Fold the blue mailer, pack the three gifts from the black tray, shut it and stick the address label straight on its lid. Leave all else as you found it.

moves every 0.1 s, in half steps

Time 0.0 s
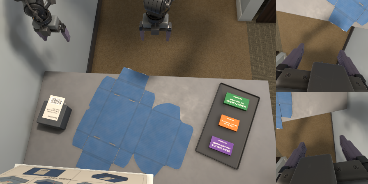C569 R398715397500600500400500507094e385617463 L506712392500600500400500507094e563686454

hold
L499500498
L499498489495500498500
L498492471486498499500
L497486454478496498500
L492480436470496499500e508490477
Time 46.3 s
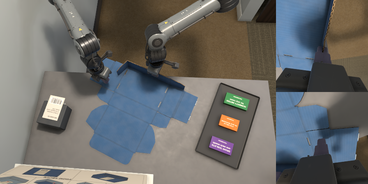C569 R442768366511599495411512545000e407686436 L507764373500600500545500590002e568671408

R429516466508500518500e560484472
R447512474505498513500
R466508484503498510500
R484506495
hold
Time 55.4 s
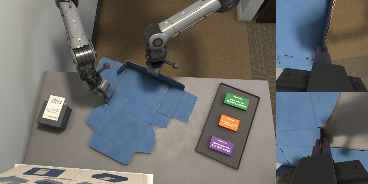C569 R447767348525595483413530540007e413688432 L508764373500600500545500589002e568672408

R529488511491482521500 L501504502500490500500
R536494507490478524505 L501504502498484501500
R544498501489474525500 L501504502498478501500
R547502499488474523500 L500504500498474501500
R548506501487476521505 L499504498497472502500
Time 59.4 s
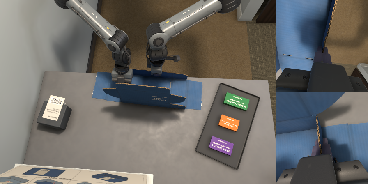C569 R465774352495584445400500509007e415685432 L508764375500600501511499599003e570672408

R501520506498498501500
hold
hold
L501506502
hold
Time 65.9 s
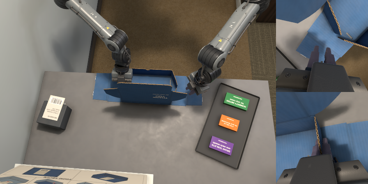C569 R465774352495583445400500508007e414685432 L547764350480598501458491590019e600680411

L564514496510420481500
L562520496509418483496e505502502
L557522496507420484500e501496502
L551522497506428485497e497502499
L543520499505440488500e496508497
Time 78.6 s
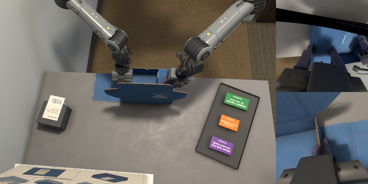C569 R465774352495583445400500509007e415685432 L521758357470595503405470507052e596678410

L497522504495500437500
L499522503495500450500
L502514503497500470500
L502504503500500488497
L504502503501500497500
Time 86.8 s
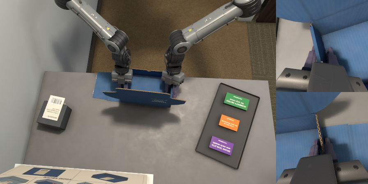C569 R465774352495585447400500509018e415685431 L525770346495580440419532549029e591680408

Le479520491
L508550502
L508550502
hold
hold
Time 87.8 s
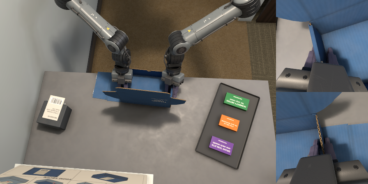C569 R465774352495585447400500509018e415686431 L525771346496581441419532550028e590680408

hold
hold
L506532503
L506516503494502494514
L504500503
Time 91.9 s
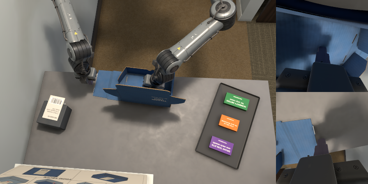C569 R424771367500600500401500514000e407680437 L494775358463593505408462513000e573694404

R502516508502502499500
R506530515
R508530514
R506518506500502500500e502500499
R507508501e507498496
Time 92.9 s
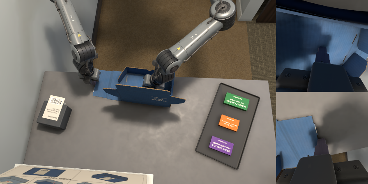C569 R427776369499600500401499516000e407682436 L494775358463593505408463513000e573694404

R513480499
R515474498
R520468498
R524468498
R530470497
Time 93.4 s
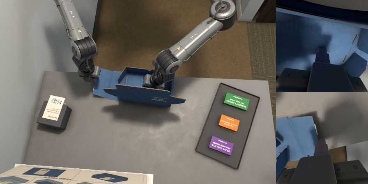C569 R429768369499600501401499516000e408679436 L494775358463593505408463513000e573694404

R532474496
R535478497
R530486497
R497508502
R461528508
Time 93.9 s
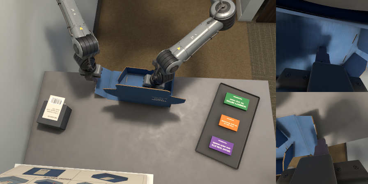C569 R430765368499600501401499516000e410677436 L494775358463593505408462513000e573694404

R456536508e475514509
R469530506e485508506
R487520505
R495508503
hold
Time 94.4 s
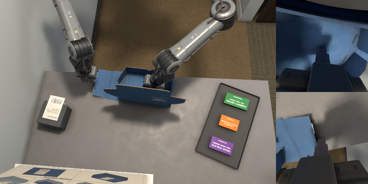C569 R425770369500600500401500516000e406679437 L494775358463593505408462513000e573694404

hold
R501514502
R501526502
R501524502
R501514502
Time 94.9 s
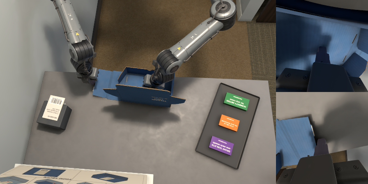C569 R425774369500600501401500516000e406681437 L494775358463593505408462513000e573694404

R507508501
R512502500
R511500499
R507498501
R509492500
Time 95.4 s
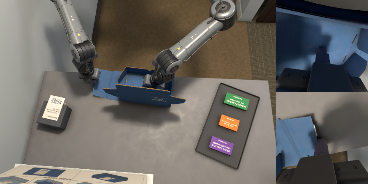C569 R427774369500600501401500516000e407682436 L494775358463593505408462513000e573694404

R513484499
R518478499
R523472496
R528472496
R532472496
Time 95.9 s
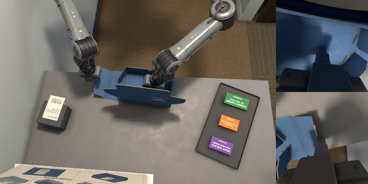C569 R431767368499600501401499516000e409679436 L494775358463593505408463513000e573694404

R534476495
R537480496
R540486494
R544490494
R552496494e532494487
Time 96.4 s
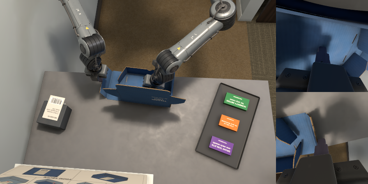C569 R440762367500600500401500516000e414676434 L494775358463593505408462513000e573694404

R556500494e537486489
R553508493e539490488
R545514495e532502487
R533516498e522506490
R519512501
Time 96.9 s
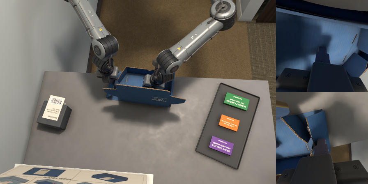C569 R452764365500600500401500516000e423675431 L494775358463593505408462513000e573694404

R487488505
R456460508498500501540
R447444500485500502540
R455444493472498504540
R468466500471500505540
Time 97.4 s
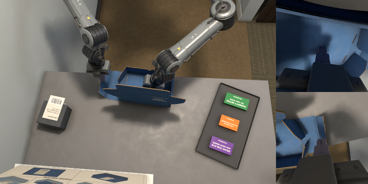C569 R442753364498599486401500515008e413669437 L494775358463593505408462513000e573694404

R481488506477500504540
R492498507488500502540
R499498503496500500527
hold
hold
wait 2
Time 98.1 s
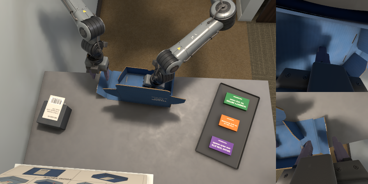C569 R441752365497598478401500515056e405668442 L494775358463593505408462513000e573694404

hold
R497538504
R497574504e498534488
R504588503e505536484
R516582500
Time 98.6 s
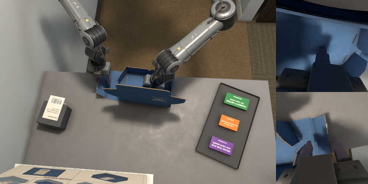C569 R441767365496598479401500515056e406673439 L494775358463593505408462513000e573694404

R537562496
R553534493
R553518496
R537508498
R522486499
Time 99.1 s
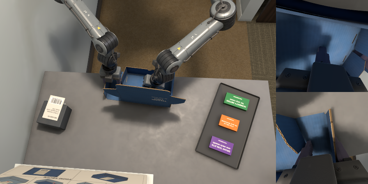C569 R453774364496598478401500515056e413679434 L494775358463593505408462513000e573694404

R518466499
R517462502500500500497
R523464504501500497509e510478501
R527468503503500489500e502484503
R530472504509498479535e492492507
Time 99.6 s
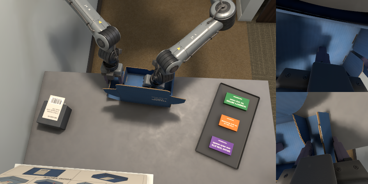C569 R456764363499598480401502516055e415674434 L494775358463593505408463513000e573694404

R531478506513498465500
R537480505512498452500
R539476501510496444500
R543470499508494441500
R551468497506494440500
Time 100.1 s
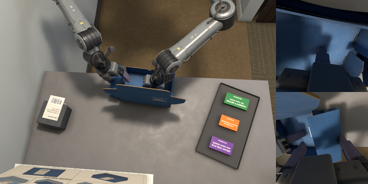C569 R464755363542590490411543514093e405680438 L494775358463593505408463513000e573694404

R554472498501494440500
R549480498494496435500e445568528
R537492500491498430500
R514504504490500428500
R494510506491502434490
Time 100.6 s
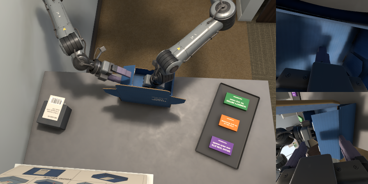C569 R470747362584553487448585509092e392695446 L494775358463593505408463513000e573694404

R489516509495500457500
hold
hold
hold
hold
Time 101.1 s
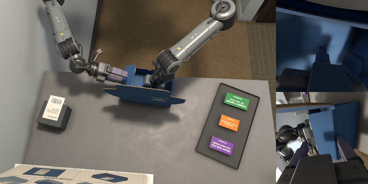C569 R470748362590541486459591506080e389704449 L494775358463593505408462513000e573694404

R499502503500500500488
R498506501
R497508502502500499488
R495514503
R497514502500500500494
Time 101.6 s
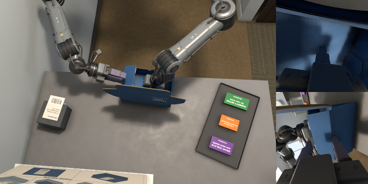C569 R469750362590541486459591507050e389705449 L494775358463593505408462513000e573694404

R497520504501500511500
R500520504505500525500
R505520502507500546500
R507520501511500565500e550408454
R509518500512498576500e580396442
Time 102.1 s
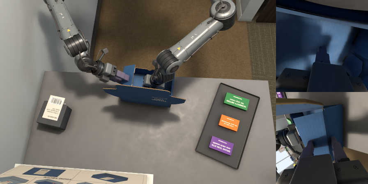C569 R470755362567573490428568512050e395693443 L494775358463593505408462513000e573694404

R509518500512498580500e614398437
R507518501512500580500e636414441
R503518501510500577500
R501522502510500563500
R499522503508500551500
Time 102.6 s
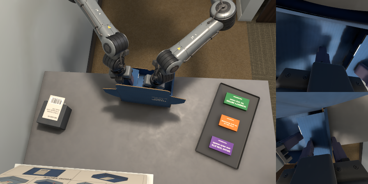C569 R471760362509600499402509516050e429674429 L494775358463593505408462513000e573694404

R499514503505500529500
R499506503502500512500
hold
hold
R498518501480500504488
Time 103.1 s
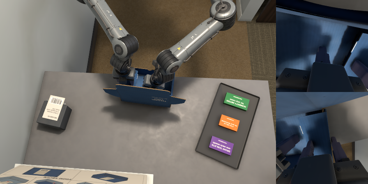C569 R471761362499600499401499516050e439674427 L494775358463593505408462513000e573694404

R498530497458500507479
R494532494451500507500e427496517
R493530492454500507476e443510513
R490528490459500509500e459530504
R490524487466494512500e473532501
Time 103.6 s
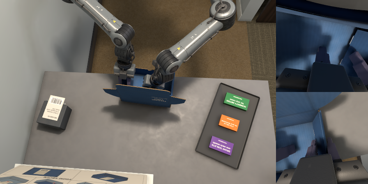C569 R468768359491590458401498515028e422676431 L494775357463593505408463513000e573694404

R486520483472472524500
R477514479482452537500
R478504480489444543500
R483498486495448541500
R490504494498468529500e513484499
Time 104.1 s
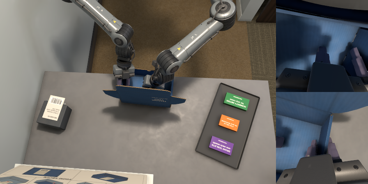C569 R465769355488580442408469476029e421675431 L494775357462592504408462512000e573694404

R492512498501488513497e516494496
R493524499501498506500
R494534501
R494542501
R495548503e505538488
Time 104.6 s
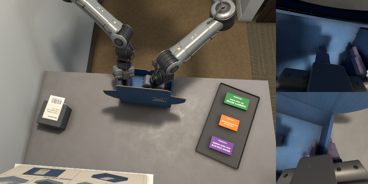C569 R465770355487580442409468475029e421675431 L494775357462593504408462512000e573694404

R495548503e499544489
R495546503e500538491
hold
hold
hold
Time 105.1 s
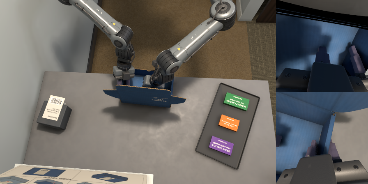C569 R465771355488581443409468475029e420679431 L494775357462593504408462512000e573694404

R495526503
R496510500498496505513
R495494498497492506500
R495478496497490506500
R494474494
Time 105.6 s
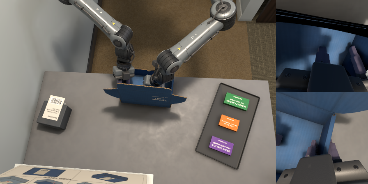C569 R465770355488581443409468473032e419678431 L494775357462592504408462512000e573694404

R495476496
hold
hold
hold
hold
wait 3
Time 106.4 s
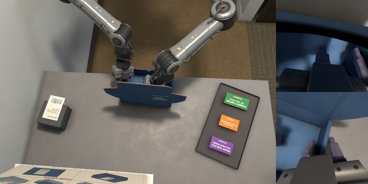C569 R465767354488580441411466472042e419676432 L494775357462593504408462513000e573694404

hold
R501506506
hold
hold
hold
R503480521512522480500
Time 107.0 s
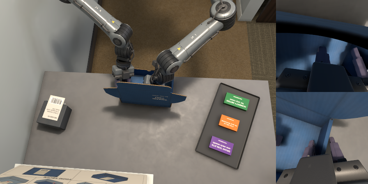C569 R465768354488580441411466472042e419677431 L494775357462593504408462513000e573694404

R505454538522546458500e476482515
R505430534528560455500
R504420528527558462488 L505516509501500497517
R492418527520532475500 L519484510501500490500e500476500
R478426530514500488500 L538448511499500482534e500446504
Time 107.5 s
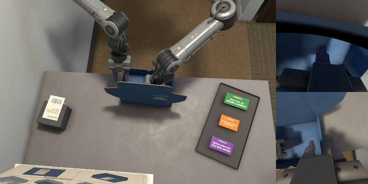C569 R465749362497593463400500509042e414670436 L496774357465594505407465512000e573692404

R467436535507476492500 L542418506498500480500e502430508
R459442537501464490500 L547412502497500481540
R452444541498458488500 L553418500497506481528
R454450544498458488500 L566432500496516484516e518440515
R461458540498462488500 L581454498495526491500e539448517
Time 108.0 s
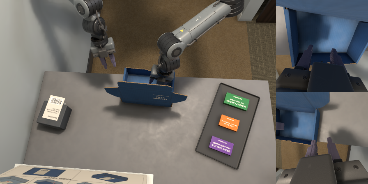C569 R454733373517593466403509478030e394667451 L509753358481598502404481519049e577675407

R469464531497468490500 L595474493495536496500e555464517
R479474523499476494500 L600490490495542498500e559480515
R484482516500484496500 L598496491495542498500e560486517
R490492508 L598500491495544498500e556488519
L594500492494544501531e549488519
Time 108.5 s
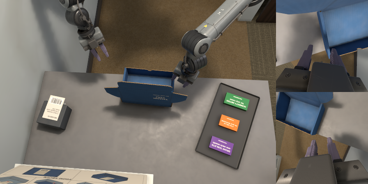C569 R448726379529591469410514459030e386667460 L533749356484599503415484550049e593669412

R500500500500500500500 L585500492496538500500
L571500493496532500500
L550500495497524499500
R499502498 L533500498497514499500
L515500498499508498500
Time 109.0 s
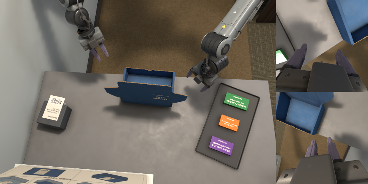C569 R448726379529591469410515459030e386667461 L552749355484599504434486574080e601667416

L506502499500502500500
hold
hold
hold
hold
R499498498 L499500498
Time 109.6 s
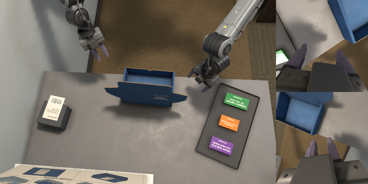C569 R448726378529591469410514459030e386667460 L554749354484599504436486575080e601667416

R500498496 L498498497
hold
hold
hold
L500502500
R500502500e501490502 Le499494498
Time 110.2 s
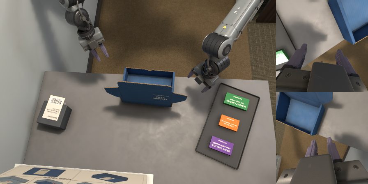C569 R448726378529591469410515459030e386667460 L553749354484599504436486575080e601667416

Re498486501 L500502500e499490498
Re497486499 Le500488496
Re496486497 Le502488495
Re494482497 Le503484494
Re494480497 Le503482494
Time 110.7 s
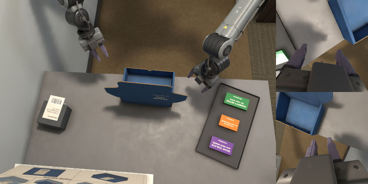C569 R448726378529591469410514459030e385663460 L553749354484599504436486575080e601663415

Re495478496 Le501480493
Re496480497 Le499482494
Re496480497 Le500484496
Re496484497 Le500486496
R500498500e498484497 L500498500e500486496
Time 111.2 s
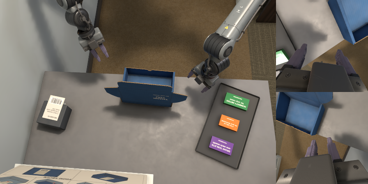C569 R448726378529591470410515459030e384657459 L553749354484599504436486575080e601658413

R500498500e499488498 Le500490496
L500498500
hold
hold
hold
hold
